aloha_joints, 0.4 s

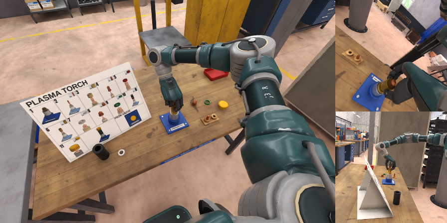R joints 89 38 -109 72 113 -104 -151, 504 -235 138, -1 0 -100, -100 -6 1, 25, tips 17 26 124, 24 66 125, 6 65 125, -10 43 56, -22 42 51. Torso joints 763. Base. Head -24 53. Camera 124 -35 657, 55 -24 -80, -40 -92 0
[1.561, 0.664, -1.900, 1.261, 1.980, -1.822, -2.632, 0.26, 0.017, 0.026, 0.124, 0.024, 0.066, 0.125, 0.006, 0.065, 0.125, -0.010, 0.043, 0.056, -0.022, 0.042, 0.051, 0.763, 0.000, 0.000, 0.000, -0.413, 0.918]

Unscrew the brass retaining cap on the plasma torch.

[1.556, 0.675, -1.891, 1.255, 1.998, -1.809, -2.583, 0.30, 0.017, 0.023, 0.125, 0.024, 0.067, 0.125, 0.006, 0.066, 0.125, -0.010, 0.043, 0.055, -0.021, 0.042, 0.051, 0.763, 0.000, 0.000, 0.000, -0.413, 0.917]
